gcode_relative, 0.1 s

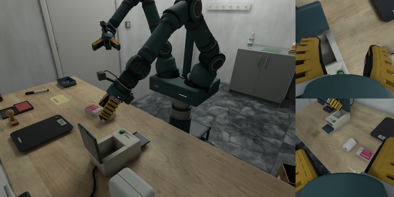R 479 -217 315, 63 68 -36, 73 -68 0, 87. L 733 106 182, 58 -34 -74, -55 -84 -4, 65. Camera 1019 594 511, -64 -61 -46, -69 73 0

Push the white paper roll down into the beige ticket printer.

T2 G91 G1 X-6.6 Y-9.3 Z-1.3 A0.6 B0.4 C-4.1 S72.0
